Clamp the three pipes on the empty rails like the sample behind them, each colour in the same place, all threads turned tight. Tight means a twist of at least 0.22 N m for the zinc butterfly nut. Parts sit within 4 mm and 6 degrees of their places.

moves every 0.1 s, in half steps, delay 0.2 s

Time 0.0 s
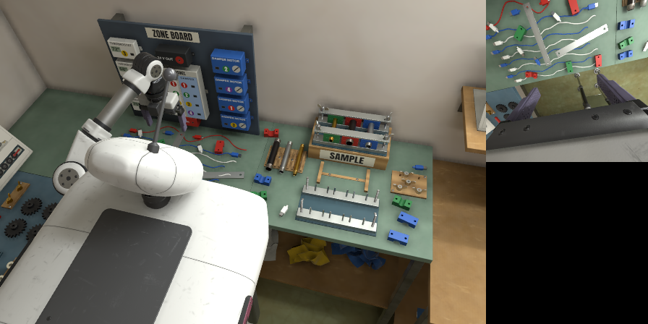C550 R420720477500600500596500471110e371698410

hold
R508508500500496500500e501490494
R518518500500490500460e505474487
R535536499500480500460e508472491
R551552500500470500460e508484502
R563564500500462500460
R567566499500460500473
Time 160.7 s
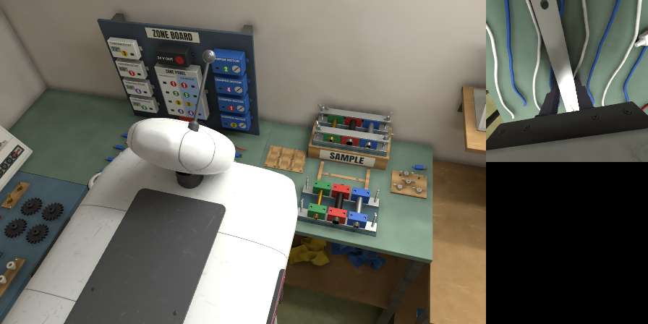C550 R443796486500600500506500600030e380726421

hold
R502490498
R504470499
R518448491
R543434478500502500500
R570436465500504500500
R590448457500506500500
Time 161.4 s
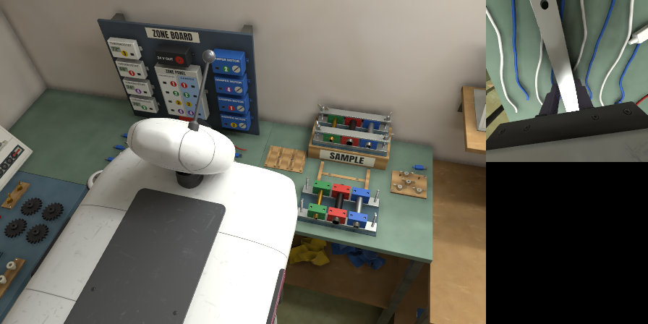C550 R445789484500600500506500600030e380722422

R599464450500506500500
R602474447500506500500
R602476447500506498500
R604478447498508498500e547486574
R604478449498508500500e557484583
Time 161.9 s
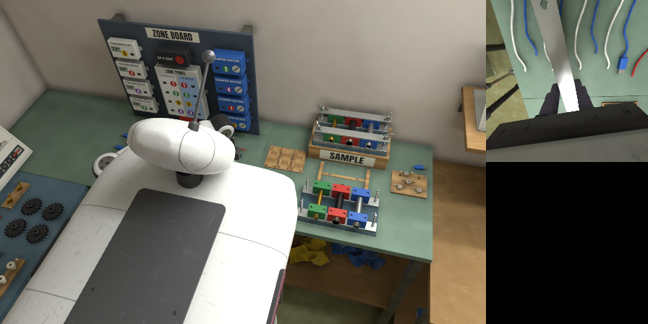C550 R469778472499600501511499599030e388714435

R604478449500506500500e571480585
R604478449500506500500
R604478447500506498500
R604478449500508498500
R602478447
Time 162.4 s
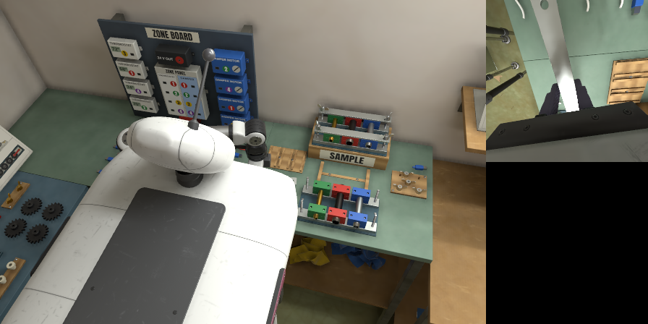C550 R495773458500600500516500599030e407709456

R602478449498506500500
R604478449498506500500
R604478449500508500500
R604478447500508498500
R602480447500506498500
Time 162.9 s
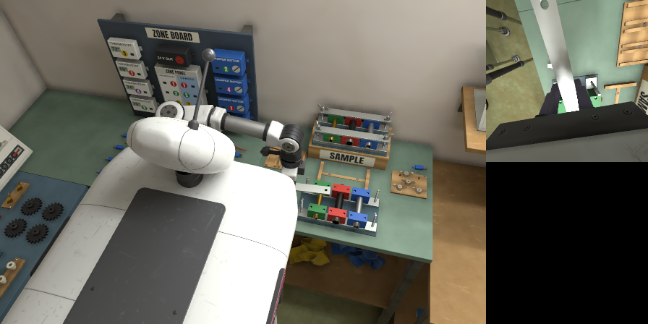C550 R522767445500600500522500598030e438701471

R604486447500506500500
R597500452500506500500
R586518458498506498500
R561530469
R534534484500502498500
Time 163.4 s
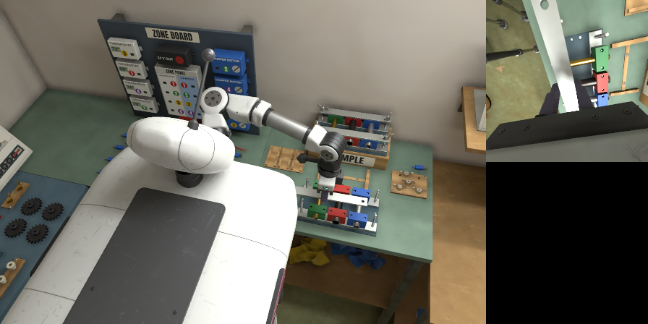C550 R547765431500600500527500596030e470698474

R511528494
hold
hold
hold
hold
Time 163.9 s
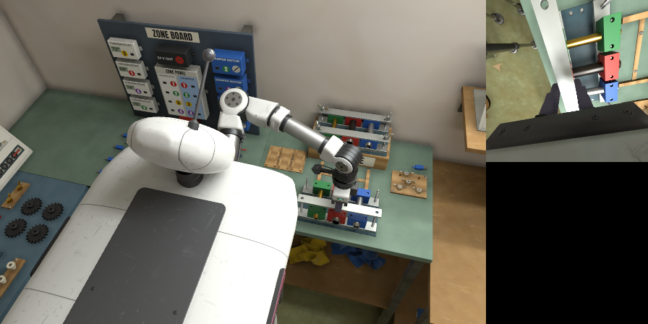C550 R554771428501600500529500596030e475700474

R500506500
R500512500
R500514500
R500510500
R500508500
R500508500
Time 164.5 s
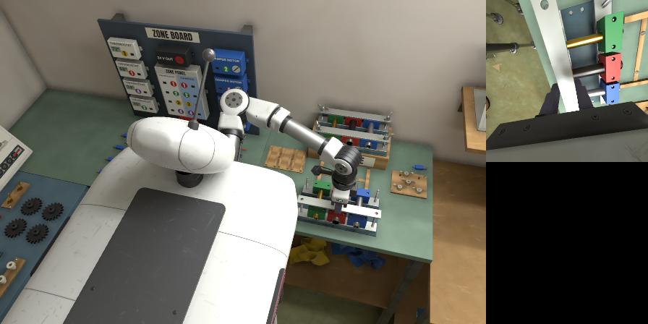C550 R554774428501600500529500596030e476701474

hold
hold
hold
R500504500
R500512500
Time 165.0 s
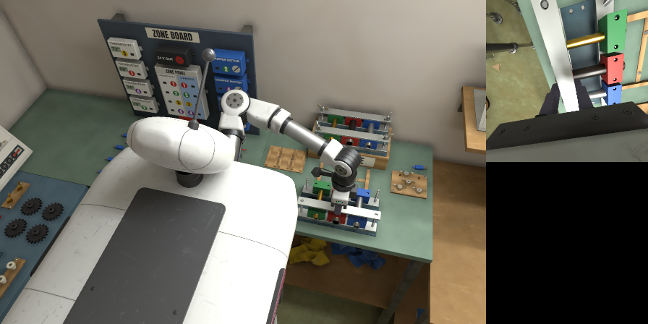C550 R554775428501600500529500596030e476701474

R500520500
R500522500
R500520500
R500514500
R500506500
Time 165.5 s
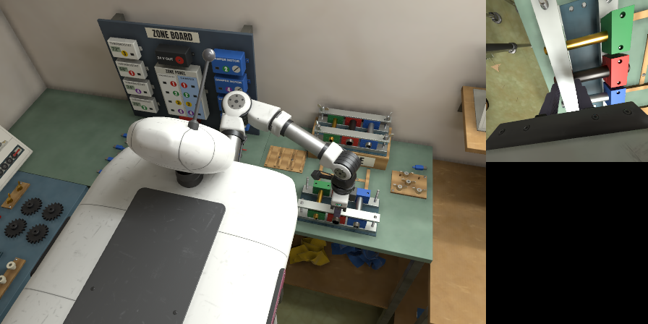C550 R554780428501600500529500596030e477704475

hold
hold
R500502500500500500510
R500502500500500500509
hold
hold
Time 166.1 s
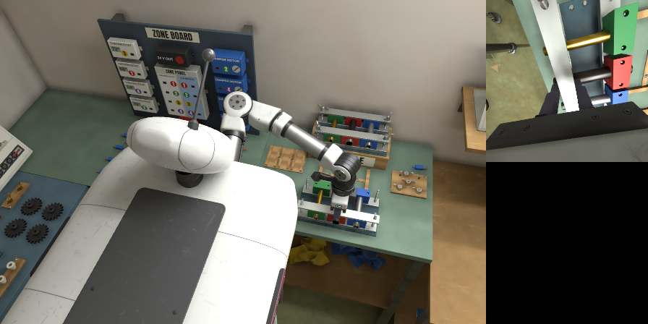C550 R554781428500600500529500596039e477704475

R500490500
R498470500
R486448509500496500508
R463432523502490500500e443476499
R437440541504480499500e413506507
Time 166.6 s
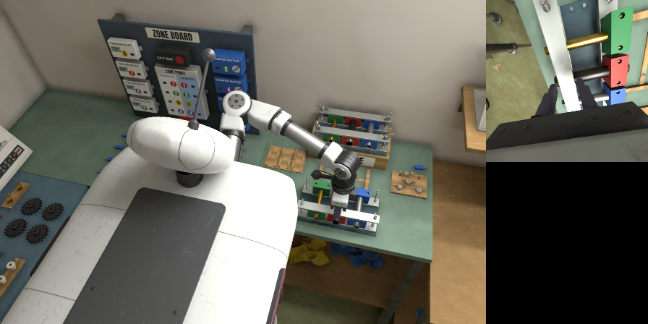C550 R553775428501600500528500596039e475701474

R416464553504474499500e389516507
R404488561504470499500e374512496
R400502562506470499500
R400512562507470497500
R400514562505470497500
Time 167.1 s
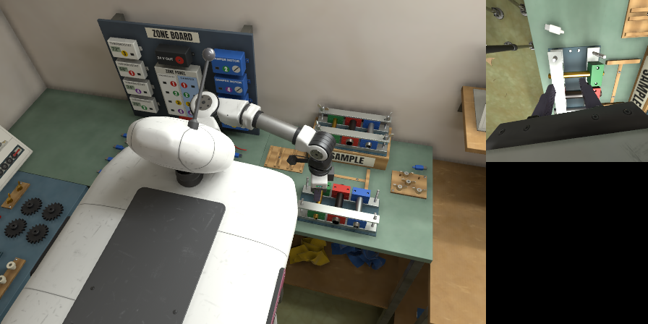C550 R532767442502600504506496600047e447702474

R400514562505468497500
R400514562505468497500
R400514562507470497500
R400514562507470497500
R400514562505470497500
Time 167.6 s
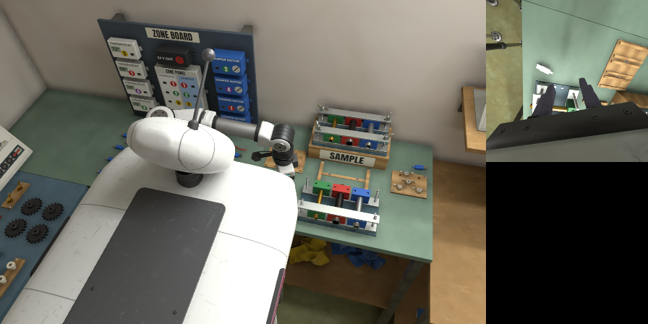C550 R507771458504599509479492597047e414706461

R402514562505470497500
R402512562505470495500e420528419
R400512562505470495500
R400514564505468495500
R400514564505468495500
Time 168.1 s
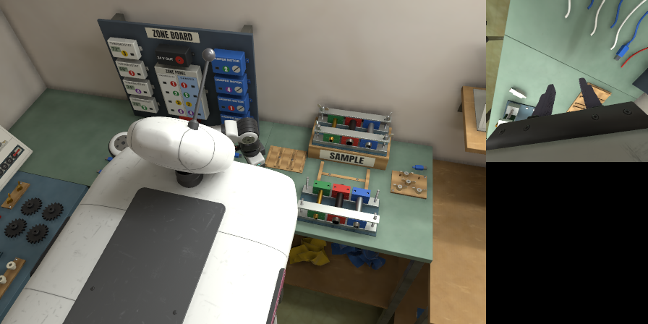C550 R482774474505599515453489588047e391712440

R402512562505470495500
R400512562505470493500
R400514562505470493500
R400514562505470493500
R402514562505470493500
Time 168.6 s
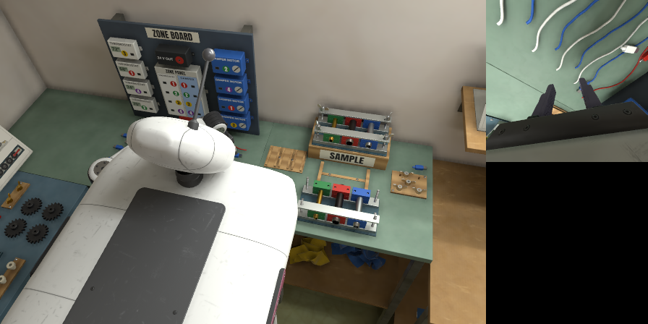C550 R456777491506598520431490571047e381718423

R402512562504470493500
R402512562504470493500
R400512562504470493500
R400514562505470493500
R400514562506470491500e497532495
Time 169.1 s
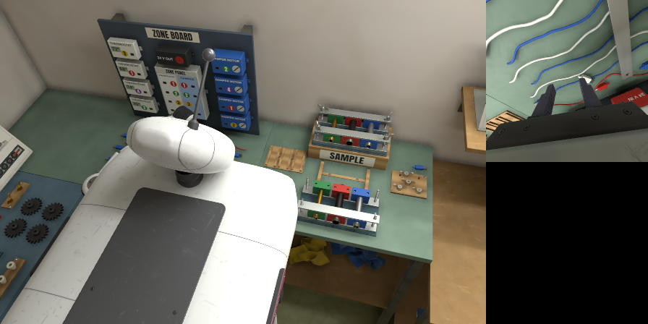C550 R431781507507597524414494550047e378723416

R405514559506472491500
R414514554504474493500
R432516544503480494500
R455516532503486496500
R476512518502492498500
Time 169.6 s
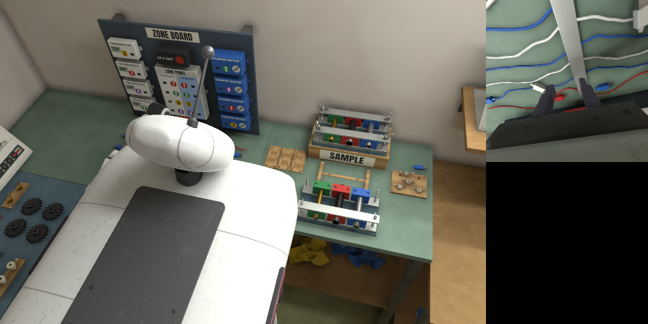C550 R408785521508595529404499529047e378729417

hold
hold
R500500500
hold
R499500496496500499500
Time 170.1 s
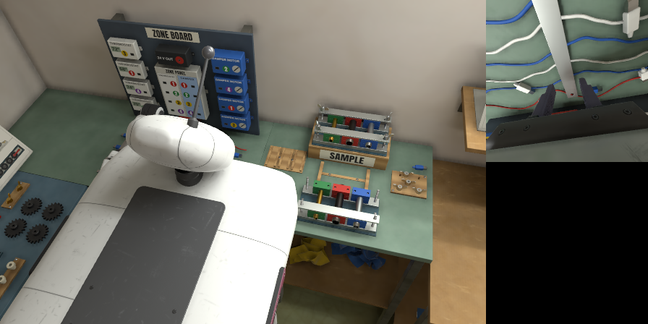C550 R405786524507595530403500525047e378730417

R498500489491500502500
R496502479483500505500
R492506468472500507500
R489512461468500508500
R491516462470500508500
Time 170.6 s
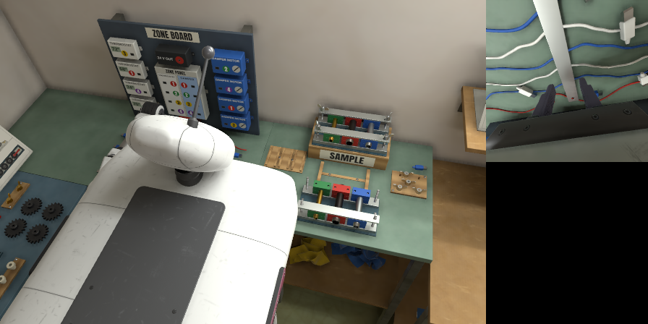C550 R404787520505598519403500525047e379727420

R492522470476500506500
R496530481483500503500
R498534489491500502500
R499532496496500501500
R500522500
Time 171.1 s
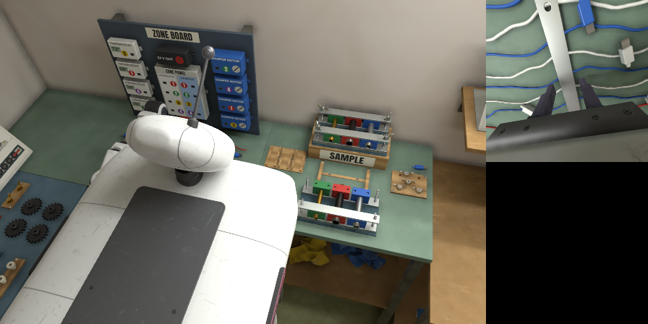C550 R402793513500600501403500525047e381726424

R500510500
hold
R500500500500500500460
R500500500500500500460
R500500500500500500460
hold
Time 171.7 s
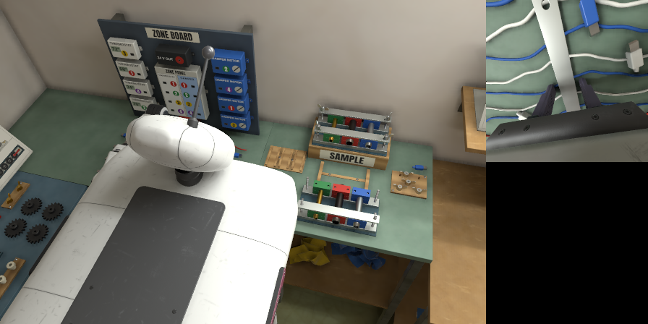C550 R402796513500600500403500525047e381728425

R500500500500500500463
hold
R500496500
R502480500
R507460497500504500500
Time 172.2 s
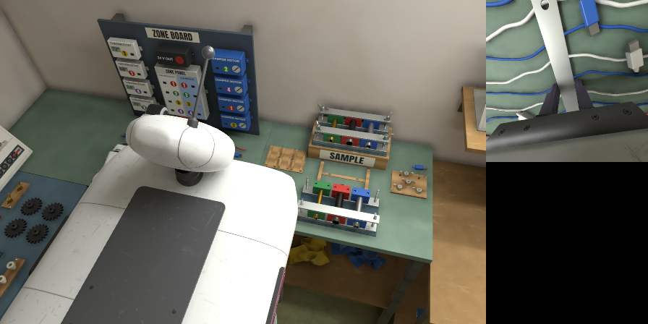C550 R402796513500600500403500525030e381728424

R530442483500510500500
R557434470500518500500
R581444459500524500500
R595460453500528500500
R603474451500530500500
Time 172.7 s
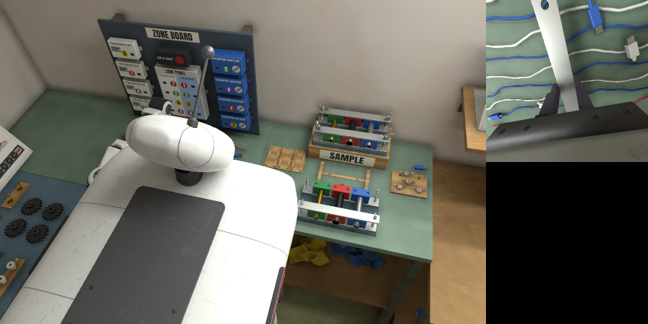C550 R412783508500600500407500536029e380720422

R605480451500530500500
R605484453498532500500e506494513
R605484453498532498500e510498522
R607484454498532498500e513496529
R607484454500530500500e519490538
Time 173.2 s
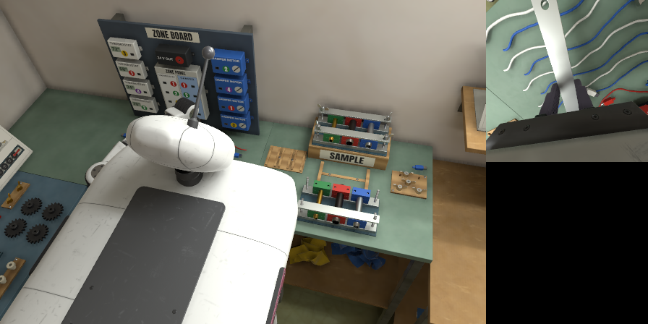C550 R439778495500600500420500560029e381717424

R607484456500530500500
R606484458500532500500
R606484458500532498500
R608484458500530498500
R608484458498530500500
